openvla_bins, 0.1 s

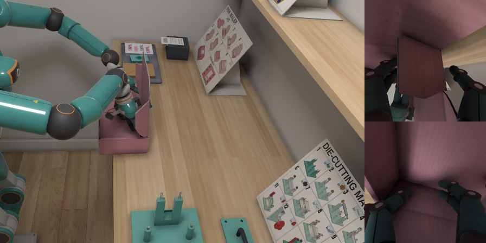R -159 36 1322, 24 74 63, -47 -48 74, 52, tips 0 -35 145, 12 34 146, -12 34 146. L -183 -46 1427, 45 88 -12, 84 -37 40, 99, tips 0 59 145, 12 -58 147, -12 -57 147. Base. Camera 1723, 13 -78 -62

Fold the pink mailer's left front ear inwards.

128 128 128 128 128 128 107 128 128 128 128 128 128 128 128 128 128 128 128 128 128 128 202 128 128 128 128 128 128 128 128 128 128 128 128
